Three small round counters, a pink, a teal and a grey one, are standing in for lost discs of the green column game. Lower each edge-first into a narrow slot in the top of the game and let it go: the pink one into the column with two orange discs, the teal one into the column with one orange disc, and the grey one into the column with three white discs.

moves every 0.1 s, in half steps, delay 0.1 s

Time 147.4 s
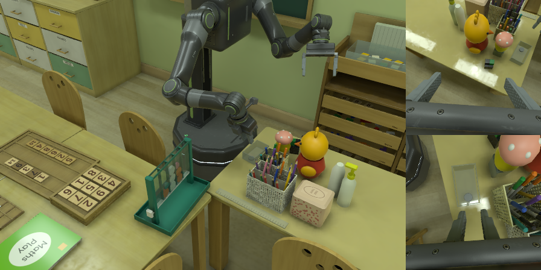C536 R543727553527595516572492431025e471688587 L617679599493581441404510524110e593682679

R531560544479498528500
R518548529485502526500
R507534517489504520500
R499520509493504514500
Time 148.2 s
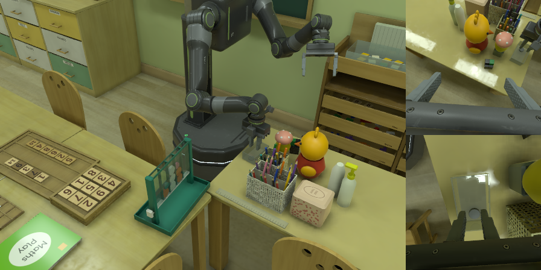C536 R551744563501600500575500434025e491707602 L617679599493581441404510524110e593682679

hold
hold
R500500500
R499500498
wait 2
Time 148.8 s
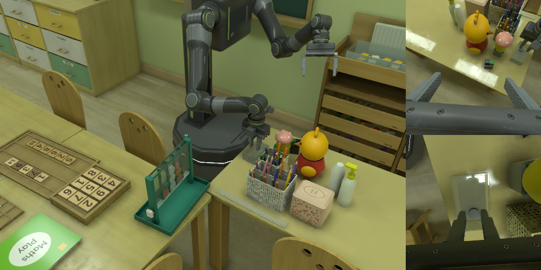C536 R551744563501600500575500434025e491707601 L617679599493581441404510524110e593682679

hold
R499508503498500501500
R498520501
R498524501
R499524503
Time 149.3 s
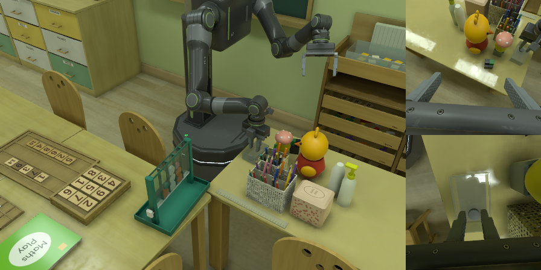C536 R551746563500600500575499434025e491708602 L617679599493581441404510524110e593682679

R499522503
R498518501
R499516503
R501514502
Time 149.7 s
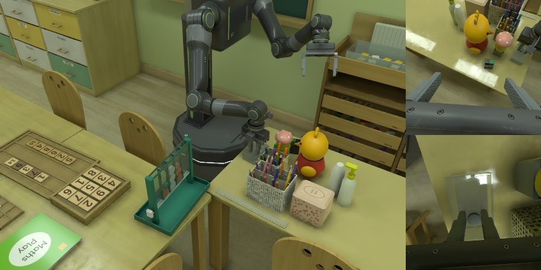C536 R550752563500600500575499434025e491709604 L617679599493581441404510524110e593682679

R501514502
R500512500501500502503
R498506501
R497498499
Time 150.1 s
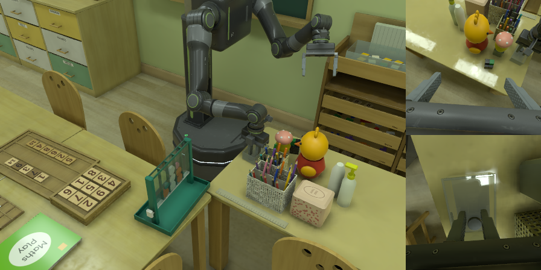C536 R550755563500600500575500434025e492710606 L617679599493581441404510524110e593682679

R494498496
R493498492
R493498492
R493496494
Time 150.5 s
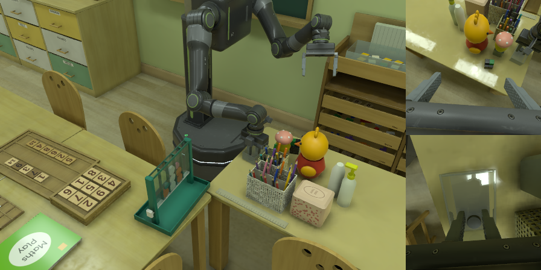C536 R549756561500600500575500434028e491710605 L617679599493581441404510524110e593682679

R495496498
hold
hold
hold
R501498502499500498472
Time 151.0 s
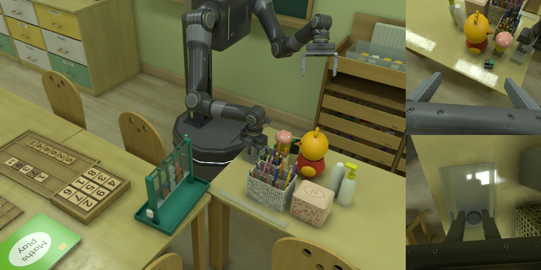C536 R548755560500600500575500434028e491709604 L617679599493581441404510524110e593682679

hold
hold
hold
hold
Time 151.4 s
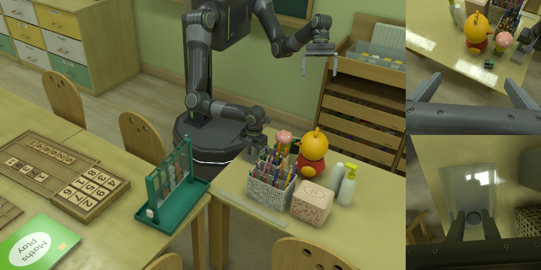C536 R549755560501600500575500434025e490709604 L617679599493581441404510524110e593682679

hold
R498494501
R498488501
R499476503
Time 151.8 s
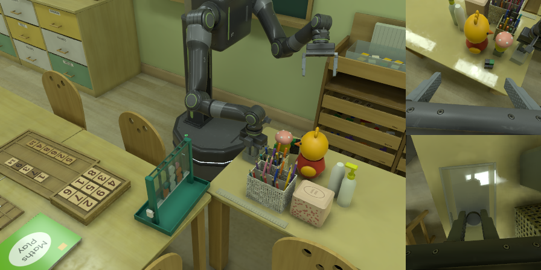C536 R548755560500600500575500434024e490709604 L617679599493581441404510524110e593682679

R501458502
R501440497499500498500
R503426490501500493500
R495416478506500487500
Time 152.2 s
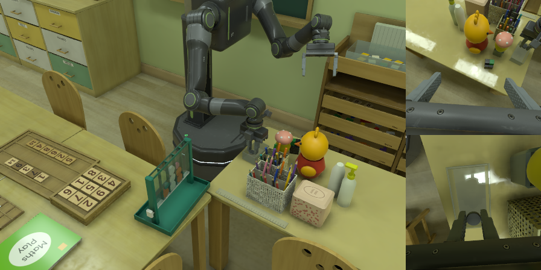C536 R549745560502600500575498434024e489706601 L617679599493581441404510524110e593682679

R482412466508504484500
R471414456512510482500
R461420451516514481500
R454430452518518480500
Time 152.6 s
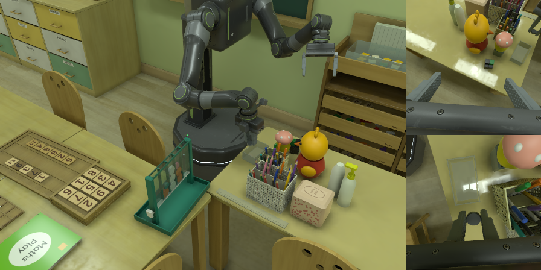C536 R544726551514599507571495430024e479693589 L617679599493581441404510524110e593682679

R453438452518522480500
R454446456518524480500
R455454462518524482500
R457458463518524480500
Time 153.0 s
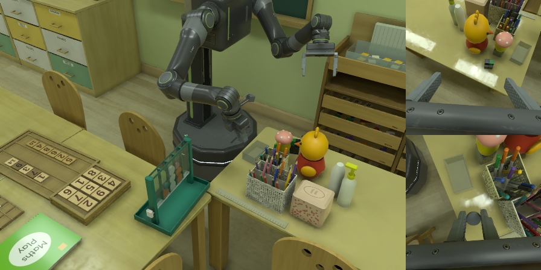C536 R534713540531594517557496418024e465675581 L617679599493581441404510524110e593682679

R458462465516526481500
R458464465515526479500
R459466467513526480500
R459468467513526480500
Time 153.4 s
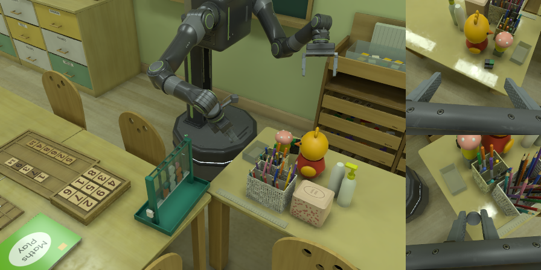C536 R524705532549585520539499408024e456663581 L617679599493581441404510524110e593682679

R457468468513526478500
R457470468510526477500
R457472468508526477500
R455474469508524477500
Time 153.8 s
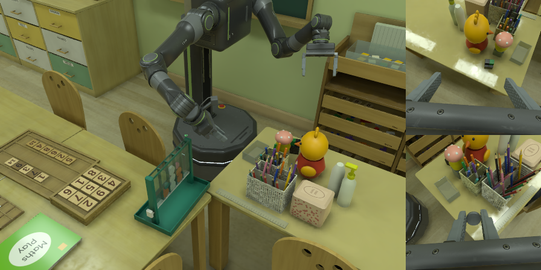C536 R515699523566573516520503402024e450655582 L617679599493581441404510524110e593682679

R455474469507524475500
R453476469505526474500
R452478472503526475500
R451478470500526474500
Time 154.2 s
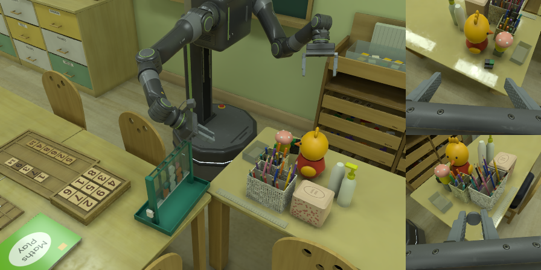C536 R505694516581559505502506400024e446651584 L617679599493581441404510524110e593682679

R449478471498524473500
R448482474496524474500
R449486475496524474500
R447486476494524474500
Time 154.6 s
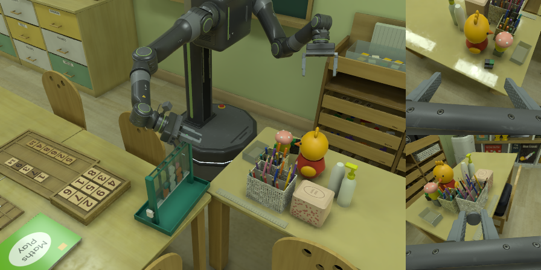C536 R493690508590542488484505401024e442651587 L617679599493581441404510524110e593682679

R446488479489524474500
R446494483488524475500
R445496486488524475500
R445500488487524477500
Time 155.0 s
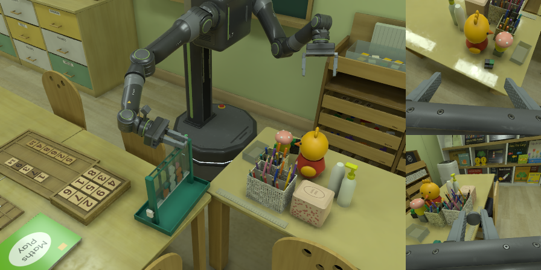C536 R481689503592522468467503406024e439654590 L617679599493581441404510524110e593682679

R445506492487524479500
R447508498488522481500
R456510503488518486500
R470508506492514490500
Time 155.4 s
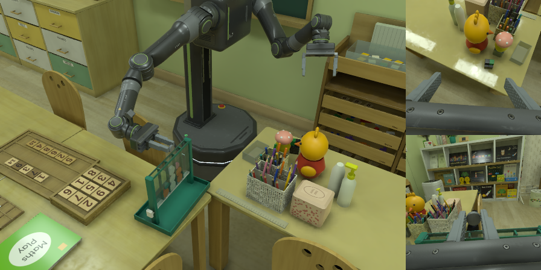C536 R469691501587505452452501413024e436660594 L617679599493581441404510524110e593682679

R483504507496508495500
R491500506
hold
R502496504499500498500
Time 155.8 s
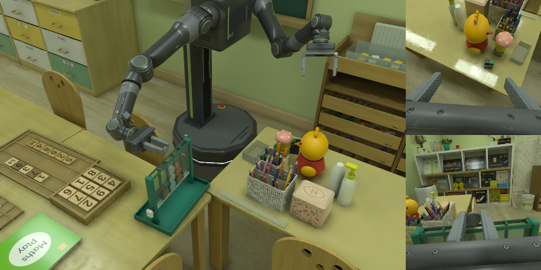C536 R465692501585500447447500415024e435663596 L617679599493581441404510524110e593682679

hold
hold
hold
R500496506
R501496508
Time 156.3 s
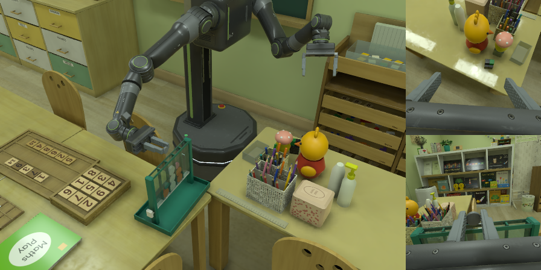C536 R465692501585499447447500415024e436664595 L617679599493581441404510524110e593682679

hold
hold
hold
R510496498
R519498494
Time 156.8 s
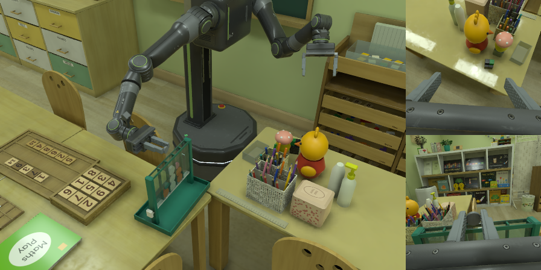C536 R465692501585499447447500415024e435663596 L617679599493581441404510524110e593682679

R517506495
R510512498
R505512502
R502510504501500502500
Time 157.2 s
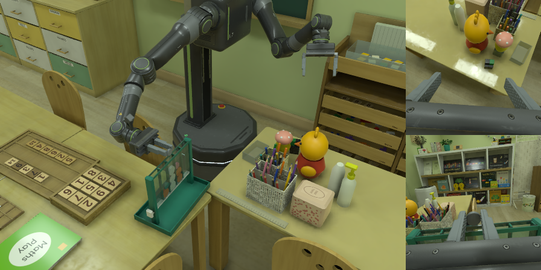C536 R468694499585499447447500415024e438666594 L617679599493581441404510524110e593682679

R500508504
R502506506
R502504506
hold
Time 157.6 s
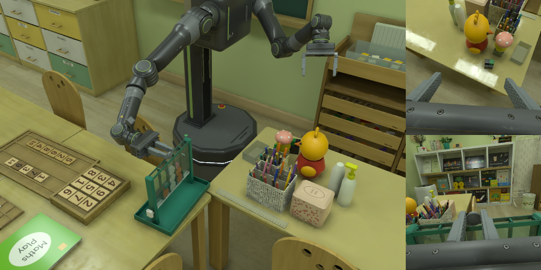C536 R469697499585500447447500415024e440668594 L617679599493581441404510524110e593682679

hold
hold
R500496504500500500516
hold
hold
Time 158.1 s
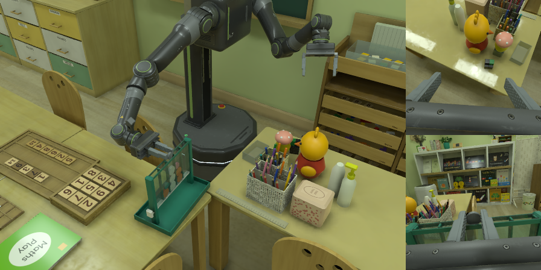C536 R469697499585500447447500415024e440668594 L617679599493581441404510524110e593682679

hold
hold
hold
R500488504
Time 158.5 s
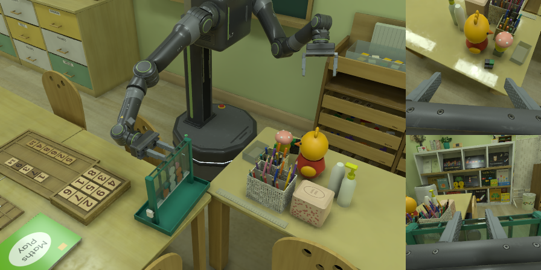C536 R469697499585500447447500415040e440668594 L617679599493581441404510524110e593682679

R499474507
R497458508
R495444509
R493436509
